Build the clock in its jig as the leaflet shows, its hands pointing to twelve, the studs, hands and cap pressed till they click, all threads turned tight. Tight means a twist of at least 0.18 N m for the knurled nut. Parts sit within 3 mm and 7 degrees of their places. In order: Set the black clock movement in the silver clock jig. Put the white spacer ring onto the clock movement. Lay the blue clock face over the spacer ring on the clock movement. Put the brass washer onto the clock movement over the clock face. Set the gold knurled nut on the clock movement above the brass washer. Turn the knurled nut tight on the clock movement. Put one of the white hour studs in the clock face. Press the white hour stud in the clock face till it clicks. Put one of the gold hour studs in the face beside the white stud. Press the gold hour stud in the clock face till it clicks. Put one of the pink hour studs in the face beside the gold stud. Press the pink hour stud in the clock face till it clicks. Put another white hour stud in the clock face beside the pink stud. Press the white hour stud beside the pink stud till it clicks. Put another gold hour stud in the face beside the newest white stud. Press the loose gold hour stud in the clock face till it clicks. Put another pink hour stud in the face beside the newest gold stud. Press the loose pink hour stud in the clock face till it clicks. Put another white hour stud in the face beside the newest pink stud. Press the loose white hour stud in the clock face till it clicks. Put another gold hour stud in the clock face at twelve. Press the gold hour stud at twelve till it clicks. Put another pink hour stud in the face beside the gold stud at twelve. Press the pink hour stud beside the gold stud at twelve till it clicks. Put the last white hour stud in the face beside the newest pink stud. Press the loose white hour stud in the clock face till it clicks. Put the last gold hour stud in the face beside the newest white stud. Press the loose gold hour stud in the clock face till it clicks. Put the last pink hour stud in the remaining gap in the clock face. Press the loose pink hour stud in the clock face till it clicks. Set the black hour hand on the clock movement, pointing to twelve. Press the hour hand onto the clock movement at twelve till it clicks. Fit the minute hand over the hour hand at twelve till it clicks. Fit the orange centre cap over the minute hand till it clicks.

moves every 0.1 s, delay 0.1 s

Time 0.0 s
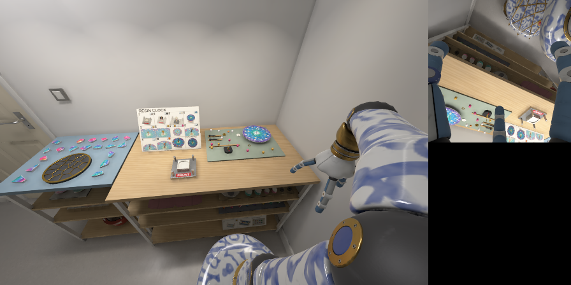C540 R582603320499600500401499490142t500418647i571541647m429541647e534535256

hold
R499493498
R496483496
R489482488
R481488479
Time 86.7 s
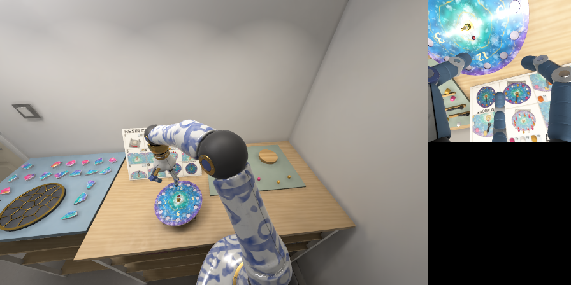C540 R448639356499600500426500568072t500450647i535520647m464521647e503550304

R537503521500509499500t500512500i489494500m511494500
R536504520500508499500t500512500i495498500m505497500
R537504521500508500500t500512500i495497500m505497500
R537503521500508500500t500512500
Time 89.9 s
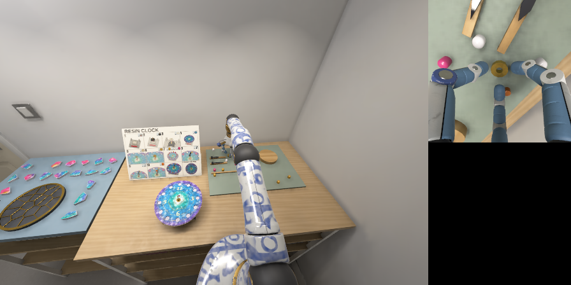C540 R524667427500600500494500600037t500473647i523513647m477513646e528595346

R500507500
hold
hold
Rt500503500i498499500m502499500
Rt500505500i496497500m504498500
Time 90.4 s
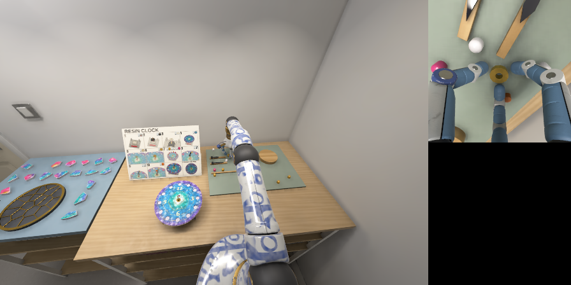C540 R524670427500600500494500600036t500474647i523513647m477513646e528596346

Rt500505500
Rt500505500i496497500m504498500
Rt500505500i496498500m504498500
Rt500505500i496498500m504498500
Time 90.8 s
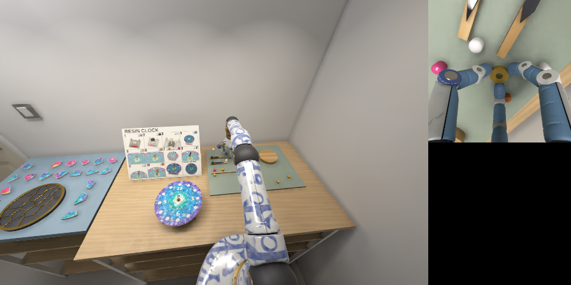C540 R524670427500600500494500600026t500480647i519510647m482511646e528596346

Rt500501500i499500500m501500500
Rt500506497i492495496m508495496
Rt500512493i484491491m515491491
Rt500517491i479488487m520488488
Rt500516492i481489488
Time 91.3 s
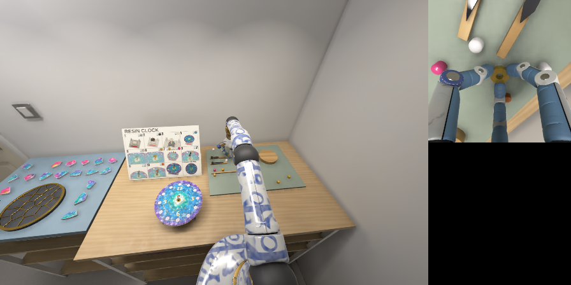C540 R524670427500600500494500600021t500482646i516510646m484510646e528596346

Rm518488490
Ri482488490
hold
hold
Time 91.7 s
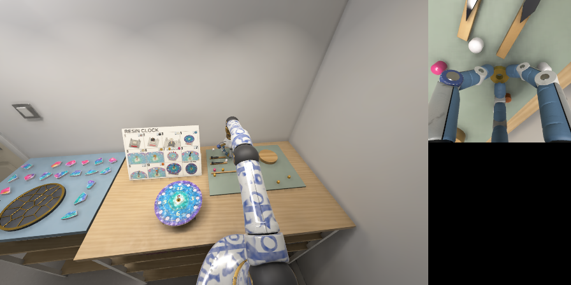C540 R524670427500600500494500600021t500482646i516510646m484510646e528596346

R498486497500499500500
R495474493500495500500
R487472483500480500500
R480478474500465500500
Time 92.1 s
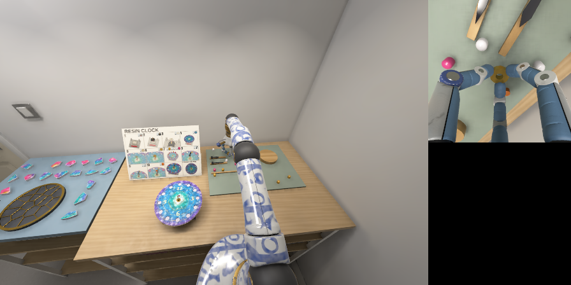C540 R523663425500600500488500599021t500482646i516510646m484510646e527591345

R476482468499458500500
R474483466499456500500
R473484466499457500500
R473485465499456500500
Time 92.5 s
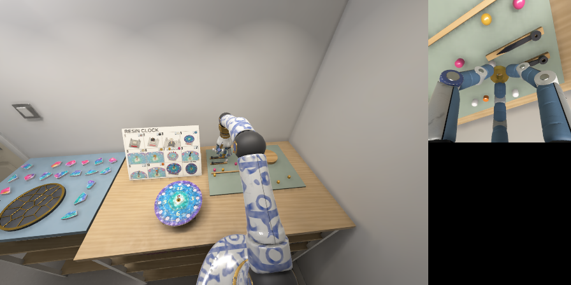C540 R512656411500600500432500574021t500482646i516509646m484510646e526573335

R474485465499456500500
R474486466499457500500
R473487466499457500500
R473488465499457500500
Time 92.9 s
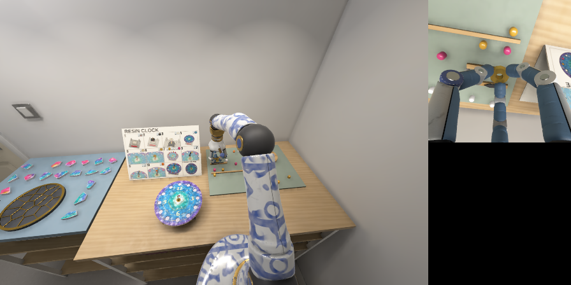C540 R501650396500600500402500518021t500482646i516509646m484510646e526560325

R473489465499457500500i483487489m517487489
R472489465499456500500
R472490465499456500500
R473492465499457500500
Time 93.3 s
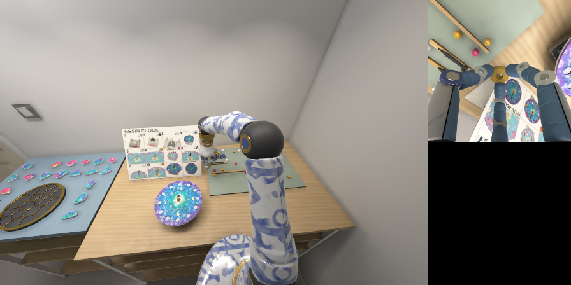C540 R489646381500600500411500455021t500482646i516509646m484510646e526553317

R473493465500457500500
R473494464500457501500
R473496464499457500500
R472497464499457500500
